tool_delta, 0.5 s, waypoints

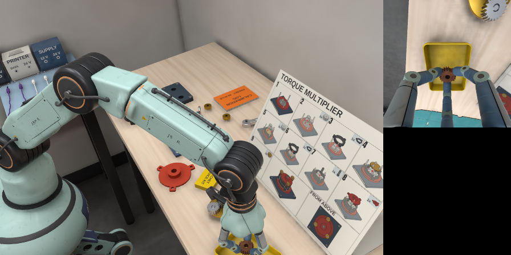R 23 734 479, 1 100 0, 97 -1 25, 25, tips 0 -19 146, 18 11 146, -18 11 147. Base. Camera 791, -8 62 78, 99 14 0

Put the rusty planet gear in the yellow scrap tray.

R500501535500500500486t500504499i495497498m506497498
